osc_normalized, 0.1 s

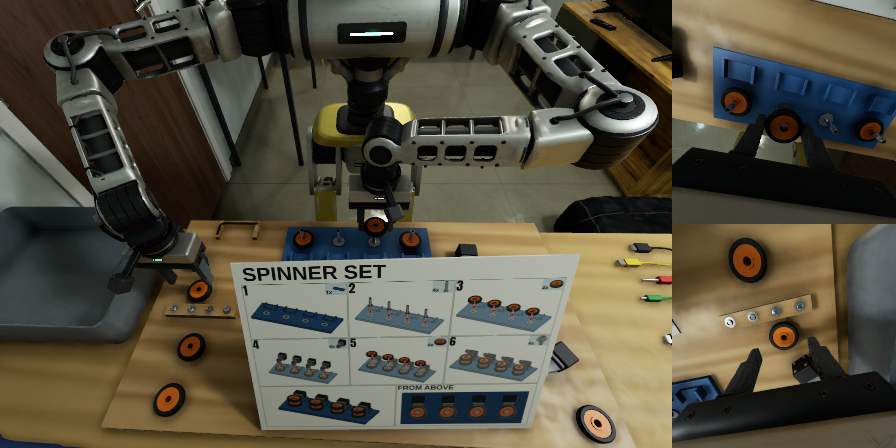R 426 -350 69, 0 0 -100, 0 -100 0, 64. L 302 18 87, 0 0 -100, 0 -100 0, 49. Base. Camera 701 -24 593, -62 -6 -78, -5 100 -4

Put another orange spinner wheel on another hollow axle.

[0.004, -0.005, -0.038, 0.000, 0.000, 0.000, -0.17, -0.003, 0.000, -0.027, 0.000, 0.000, 0.000, 0.29, 0.000, 0.000, 0.000]
